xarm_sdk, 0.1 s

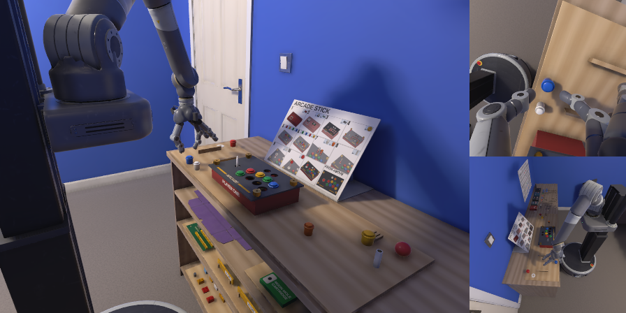R 419 361 88, 0 0 -100, 97 23 0, 45, tips 0 -35 176, 30 124 157, 0 33 178, -30 125 157. Base. Camera -5 -688 477, 49 79 -36, 85 -53 1
arm.set_servo_cartesian([418.6, 361.4, 88.0, -179.7, -0.1, 103.0])
arm.set_gripper_position(252)
arm.move_thumb(0.0, -35.4, 175.7)
arm.move_index(30.3, 124.4, 156.9)
arm.move_middle(0.0, 33.1, 177.9)
arm.move_ring(-30.3, 124.6, 156.8)
base.move(0.0, 0.0, 0.0)

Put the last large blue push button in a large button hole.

arm.set_servo_cartesian([419.1, 360.8, 84.8, -179.8, -0.2, 102.8])
arm.set_gripper_position(253)
arm.move_thumb(0.0, -35.5, 175.6)
arm.move_index(30.3, 124.2, 156.8)
arm.move_middle(0.0, 33.5, 177.5)
arm.move_ring(-30.3, 124.2, 156.8)
base.move(0.1, 0.0, 0.0)
